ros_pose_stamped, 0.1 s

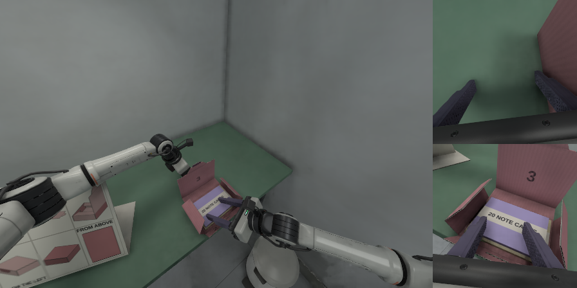R 421 1 33, 47 69 -55, 83 -56 0, 70. L 593 123 21, 24 -25 -94, -78 -62 -4, 114. Base. Head 0 40. Camera 154 0 583, 77 0 -64, 0 -100 0
right_pose: {position: {x: 0.4212, y: 0.0010, z: 0.0329}, orientation: {x: -0.778, y: -0.412, z: -0.421, w: 0.221}}
right_gripper: {position: 0.0699}
left_pose: {position: {x: 0.5932, y: 0.1234, z: 0.0210}, orientation: {x: 0.885, y: -0.431, z: 0.165, w: 0.060}}
left_gripper: {position: 0.1145}
base: {forward: 0.0000, left: 0.0000, turn_left: 0.000}
head: {pan: 0.000, tilt: 0.699}

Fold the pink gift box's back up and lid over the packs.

right_pose: {position: {x: 0.4201, y: -0.0018, z: 0.0235}, orientation: {x: -0.785, y: -0.412, z: -0.410, w: 0.216}}
left_pose: {position: {x: 0.5892, y: 0.1194, z: 0.0180}, orientation: {x: 0.886, y: -0.430, z: 0.164, w: 0.060}}
base: {forward: 0.0001, left: 0.0000, turn_left: 0.000}
